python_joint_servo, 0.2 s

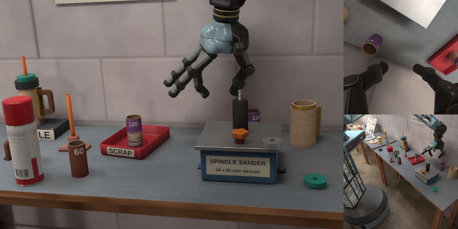R joints 10 63 31 75 -22 45 -139, 872 165 139, 3 20 -98, -94 34 4, 53, tips 0 -39 176, 30 124 157, 0 37 178, -30 124 157. Torso joints 580. Base. Camera 216 -708 424, 48 82 -30, 85 -52 -6
arm.servo_j([0.169, 1.102, 0.534, 1.310, -0.388, 0.782, -2.432])
arm.gripper.move(0.053)
arm.move_thumb(0.000, -0.039, 0.176)
arm.move_index(0.030, 0.124, 0.157)
arm.move_middle(0.000, 0.037, 0.178)
arm.move_ring(-0.030, 0.124, 0.157)
torso.move(0.580)
base.move(0.000, 0.000, 0.000)

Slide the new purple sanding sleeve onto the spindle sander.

arm.servo_j([0.203, 1.166, 0.556, 1.183, -0.365, 0.816, -2.465])
arm.move_thumb(0.000, -0.040, 0.176)
